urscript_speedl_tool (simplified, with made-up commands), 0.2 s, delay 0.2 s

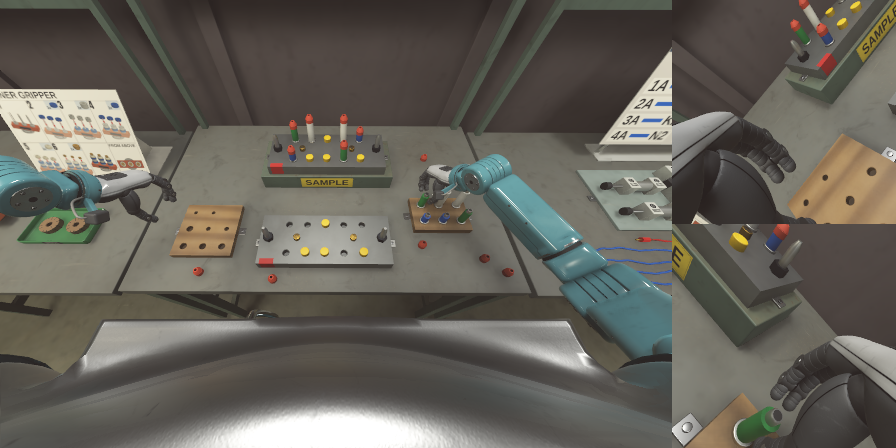R 282 552 427, 0 100 0, -17 0 99, 36, tips 15 21 124, 24 72 125, 6 72 125. L -420 444 305, 0 100 0, -23 0 -97, 45, tips 15 -16 124, 24 -77 125, 7 -77 125. Base. Head 0 60. Camera 636, 0 87 50, 100 0 0

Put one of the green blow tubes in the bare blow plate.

right: speedl(in_tool([0.002, 0.001, 0.014, 0.00, 0.00, 0.00]), a=5)
right: rq_move(220)
right: set_thumb([0.000, -0.004, 0.000])
right: set_index([0.000, 0.000, 0.000])
right: set_middle([0.000, 0.000, 0.000])
left: speedl(in_tool([0.000, 0.000, 0.000, 0.00, 0.00, 0.00]), a=5)
left: rq_move(136)
left: set_thumb([0.000, 0.000, 0.000])
left: set_index([0.000, 0.000, 0.000])
left: set_middle([0.000, 0.000, 0.000])
set_base([0.000, 0.000, 0.00])
set_head([0.00, 0.00])
